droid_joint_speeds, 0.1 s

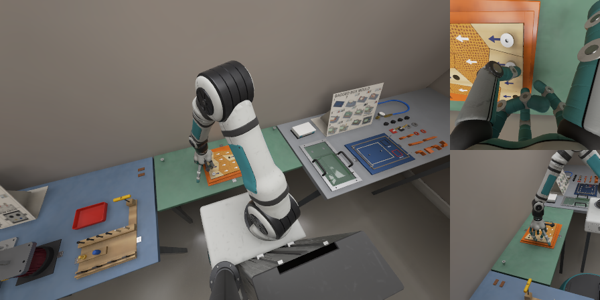R joints -21 34 123 -5 24 -13, 459 145 64, 1 -3 -100, 79 62 -1, 33, tips 0 -25 146, 112 -37 129, 14 19 147, -14 20 147, 20 7 93. Torso joints 753. Base. Camera 9 166 867, 53 -17 -83, -30 -95 0

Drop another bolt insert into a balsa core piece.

[-0.31, 0.34, -0.74, 0.18, 0.47, 0.42, 0.79, 0.000, 0.000, 0.000, 0.000, 0.000, 0.000, 0.000, 0.000, 0.000, 0.000, 0.000, 0.000, 0.000, 0.000, 0.000, 0.000, 0.000, 0.000, 0.00]
